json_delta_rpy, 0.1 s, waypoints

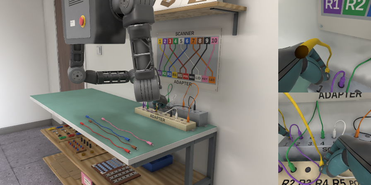R 432 59 62, 15 55 -82, 97 -26 1, 0, tips 15 37 124, 16 58 126, 7 45 63, -10 43 56. L 533 196 102, 44 -37 -82, -70 -71 -6, 0, tips 16 -38 124, 15 -59 126, 7 -45 63, -10 -44 56. Base. Camera -510 -971 444, 60 77 -20, 79 -61 0

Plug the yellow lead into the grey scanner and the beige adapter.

{"right": {"position": {"x": -0.2, "y": 0.0, "z": -0.5}, "rotation": {"roll": -0.2, "pitch": 0.4, "yaw": 0.3}, "thumb": {"thumb_x": 1.1, "thumb_y": 16.9, "thumb_z": -6.0}, "index": {"index_x": 3.0, "index_y": -18.4, "index_z": -6.9}, "middle": {"middle_x": 0.0, "middle_y": 0.0, "middle_z": -0.1}, "ring": {"ring_x": 0.0, "ring_y": 0.0, "ring_z": -0.1}}, "left": {"position": {"x": 0.0, "y": 0.1, "z": -5.9}, "rotation": {"roll": 0.0, "pitch": 0.2, "yaw": 0.0}, "thumb": {"thumb_x": 1.0, "thumb_y": -16.5, "thumb_z": -6.6}, "index": {"index_x": 3.0, "index_y": 19.0, "index_z": -7.1}, "middle": {"middle_x": -0.1, "middle_y": -0.1, "middle_z": 0.6}, "ring": {"ring_x": 0.0, "ring_y": 0.0, "ring_z": -0.1}}, "base": {"forward": -0.1, "left": 0.1, "turn_left": 0.0}}
